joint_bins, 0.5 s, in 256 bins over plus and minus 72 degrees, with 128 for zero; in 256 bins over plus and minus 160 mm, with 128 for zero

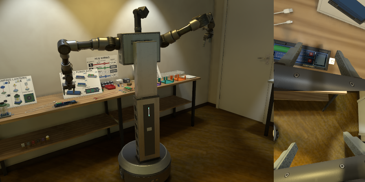R joints 56 139 -59 89 -69 33 -146, 102 -781 510, 41 -14 -90, 36 -88 30, 110. L joints 54 96 -115 101 0 -12 -80, 295 666 102, 46 12 -88, 24 -97 -1, 80. Torso joints 876. Base. Camera -1634 553 623, 92 -28 -28, -31 -95 -4

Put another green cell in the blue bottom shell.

128 128 127 127 128 128 127 255 131 116 140 151 110 95 141 185 128 128 128 128
